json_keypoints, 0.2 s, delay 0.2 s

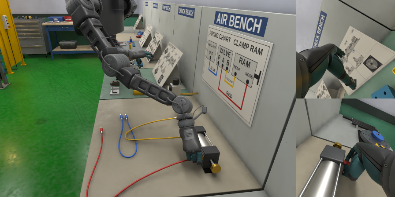R 673 -472 882, 22 8 -97, 32 -95 -1, 1, tips 15 34 105, 19 56 107, 7 45 63, -10 43 56. L 168 259 1022, 25 65 -71, -75 -34 -57, 96, tips 15 12 123, 21 -106 124, 4 -106 125, -13 -107 122. Base. Camera 711 -1110 1445, -32 84 -44, 93 36 1
{"right": {"points": [645.9, -482.2, 998.1, 669.4, -462.0, 881.6, 676.3, -482.3, 881.5], "thumb": [15.5, 34.5, 105.5], "index": [18.9, 56.5, 107.3], "middle": [6.6, 45.3, 63.0], "ring": [-9.9, 43.1, 56.1]}, "left": {"points": [138.3, 180.3, 1107.9, 124.5, 239.3, 989.3, 211.6, 278.3, 1055.2], "thumb": [15.0, 12.0, 123.1], "index": [21.1, -105.6, 124.2], "middle": [3.9, -106.2, 125.3], "ring": [-12.6, -106.9, 121.5]}, "base": [0.0, 0.0, 0.000]}

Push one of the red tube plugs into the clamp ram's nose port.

{"right": {"points": [659.6, -470.0, 1000.9, 686.0, -453.4, 884.6, 690.0, -473.0, 884.4], "thumb": [20.5, 55.5, 92.5], "index": [23.9, 34.5, 92.3], "middle": [6.6, 45.4, 63.0], "ring": [-9.9, 43.2, 56.1]}, "left": {"points": [140.7, 181.2, 1108.4, 127.1, 240.3, 989.7, 214.1, 279.2, 1055.8]}}
